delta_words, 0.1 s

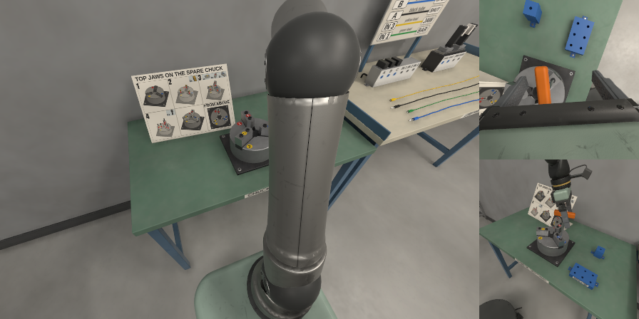R 180 388 626, 26 93 24, 69 0 -73, 110. Camera 1487, 0 77 64, 100 0 0

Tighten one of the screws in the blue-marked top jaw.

R right 9 near 2 tipnear 4 tipleft 4
